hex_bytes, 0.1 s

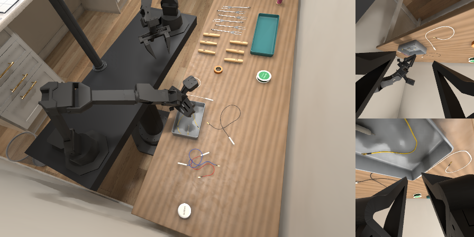R -18 739 456, 46 83 32, -57 0 82, 26. L -146 653 693, 29 64 -71, 93 0 38, 66. Camera 818, -9 88 46, 99 11 0

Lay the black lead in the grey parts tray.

7C274180B8998568EE9B2800800800800800800000
